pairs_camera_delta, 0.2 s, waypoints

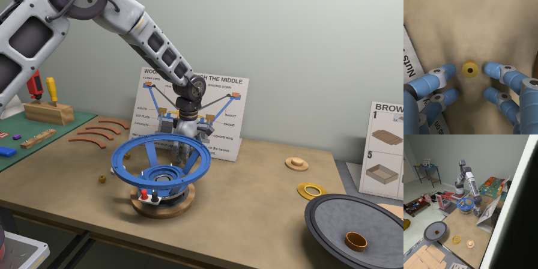R -50 80 873, -5 89 45, -44 38 -81, 34, tips 18 -25 147, 18 25 147, -18 25 147, -18 -25 147. Base. Camera 488, 5 -89 -45

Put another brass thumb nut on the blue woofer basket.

position x=+0 y=+2 z=+1 rotation rx=+0.0 ry=+0.2 rz=+0.0 grip=+1 thumb thumb_x=+0 thumb_y=+0 thumb_z=+0 index index_x=+0 index_y=+0 index_z=+0 middle middle_x=+0 middle_y=+0 middle_z=+0 ring ring_x=+0 ring_y=+0 ring_z=+0 | base forward=+0 left=+0 turn_left=+0.0
